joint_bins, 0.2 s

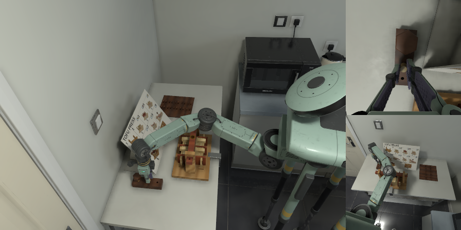R joints 15 105 -94 70 -75 91 40, 809 216 64, 0 0 -100, 26 -97 0, 15. Torso joints 609. Base. Camera 368 864 1227, 28 -67 -69, -94 -32 -7

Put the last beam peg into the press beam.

128 131 130 126 130 131 127 17 128 128 128 128
